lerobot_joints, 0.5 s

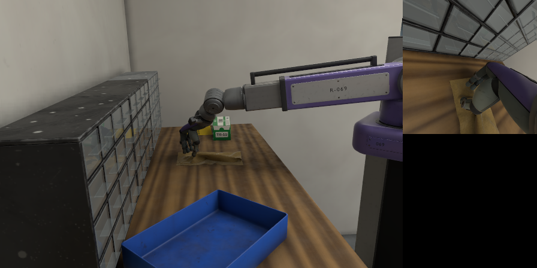R joints 60 83 89 -26 -52 44, 338 -610 48, -1 -4 -100, -6 -100 4, 28, tips 15 24 122, 21 68 123, 4 68 123, -12 67 120, -28 70 108. Torso joints 673. Camera 1093 163 423, -70 -66 -28, -68 73 -3
{"j1.pos": 60.2, "j2.pos": 83.1, "j3.pos": 88.6, "j4.pos": -26.3, "j5.pos": -51.8, "j6.pos": 43.7, "grip.pos": 30, "thumb_x.pos": 15.5, "thumb_y.pos": 24.3, "thumb_z.pos": 122.4, "index_x.pos": 20.8, "index_y.pos": 67.6, "index_z.pos": 123.0, "middle_x.pos": 4.2, "middle_y.pos": 67.5, "middle_z.pos": 123.0, "ring_x.pos": -12.4, "ring_y.pos": 67.4, "ring_z.pos": 119.6, "little_x.pos": -27.6, "little_y.pos": 70.1, "little_z.pos": 107.7, "t1.pos": 672.9}

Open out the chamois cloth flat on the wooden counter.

{"j1.pos": 56.2, "j2.pos": 82.9, "j3.pos": 126.5, "j4.pos": -37.4, "j5.pos": -65.1, "j6.pos": 70.2, "grip.pos": 27, "thumb_x.pos": 15.4, "thumb_y.pos": 27.2, "thumb_z.pos": 121.9, "index_x.pos": 20.8, "index_y.pos": 67.7, "index_z.pos": 123.0, "middle_x.pos": 3.2, "middle_y.pos": 67.1, "middle_z.pos": 123.0, "ring_x.pos": -12.4, "ring_y.pos": 68.3, "ring_z.pos": 119.5, "little_x.pos": -27.6, "little_y.pos": 69.7, "little_z.pos": 107.6, "t1.pos": 672.9}
